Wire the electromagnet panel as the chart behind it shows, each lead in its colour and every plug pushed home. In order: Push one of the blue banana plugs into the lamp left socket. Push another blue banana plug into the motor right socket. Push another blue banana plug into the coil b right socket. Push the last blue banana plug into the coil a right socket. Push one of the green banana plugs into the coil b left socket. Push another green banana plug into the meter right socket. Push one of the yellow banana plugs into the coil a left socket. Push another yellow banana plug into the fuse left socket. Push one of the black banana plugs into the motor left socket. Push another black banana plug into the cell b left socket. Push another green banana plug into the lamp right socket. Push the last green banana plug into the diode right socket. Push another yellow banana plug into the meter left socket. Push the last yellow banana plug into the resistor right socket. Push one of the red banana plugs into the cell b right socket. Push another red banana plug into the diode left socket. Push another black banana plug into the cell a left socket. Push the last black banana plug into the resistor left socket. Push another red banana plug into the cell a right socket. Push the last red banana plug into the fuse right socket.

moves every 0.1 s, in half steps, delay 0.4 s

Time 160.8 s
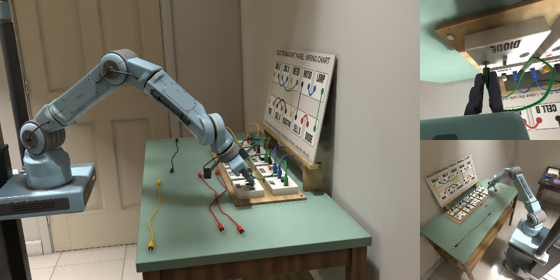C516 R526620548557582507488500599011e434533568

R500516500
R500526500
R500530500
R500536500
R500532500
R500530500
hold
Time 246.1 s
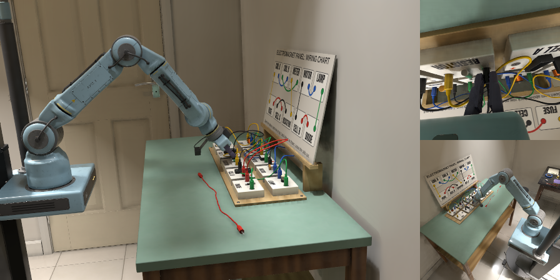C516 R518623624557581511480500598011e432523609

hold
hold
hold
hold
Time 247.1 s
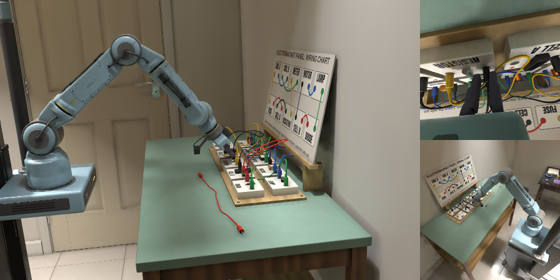C516 R516621624557582511480500598016e432522609

R480460484495468516500e479482472
R484464485492468522500e488490493
R487468482488470524500e496496499
R487470474486470524500e500500497
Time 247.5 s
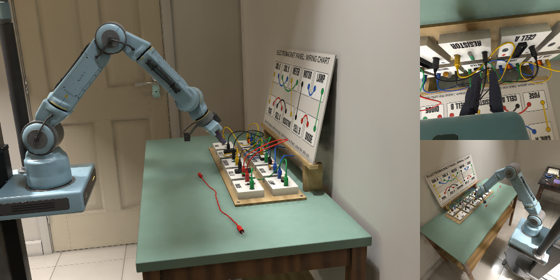C516 R508608622553583516470500596016e422512605

R488472470486472524500
R490472464484472523500
R490476458484472520500
R491480454484472520500
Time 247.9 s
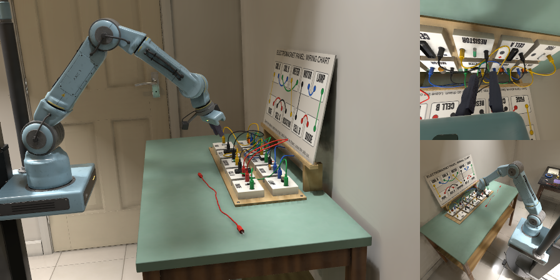C516 R504600618535591520449501586021e418509602

R494482447481472521500
R497486441479472519500
R497490433478472518500
R499494428479472516500
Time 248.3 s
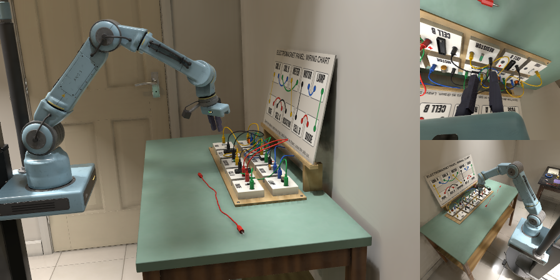C516 R502594610516598514432501573021e419510601

R500498420477472515500
R501504413476472514500
R502508409477472512500
R504514403476472511500
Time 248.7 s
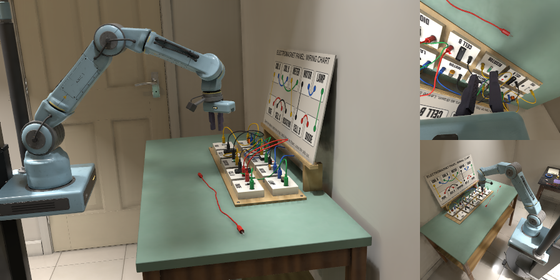C516 R501591597501600500418501557021e423513599

R506520397475472508500
R508524391474472507500
R508528388474472507500
R506532387473472504500
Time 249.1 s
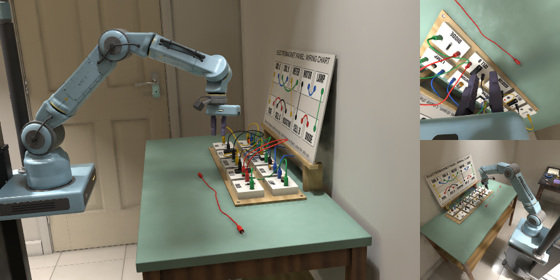C516 R502592578492598482408500539021e428518595

R508536388475474503500
R508538388475474503500
R510542389474474500500
R509544394476474498500
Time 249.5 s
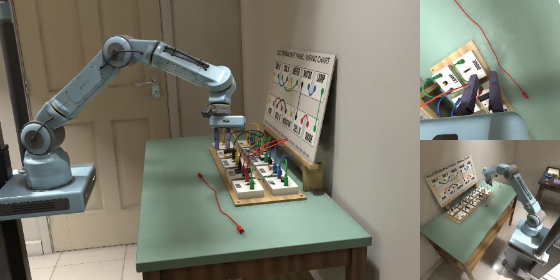C516 R503597554492592462402500519021e432523590

R509546397474474497500
R512548396473472496500
R511550401474472494500
R509550409475472493500
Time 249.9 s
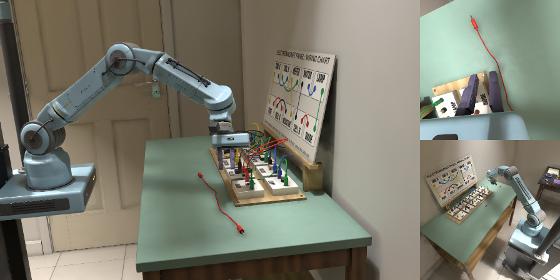C516 R505606530500583445400500500021e435528584

R506546423475476493500
R505540443478482492500
R504536457484490495500
R504528470489496494500
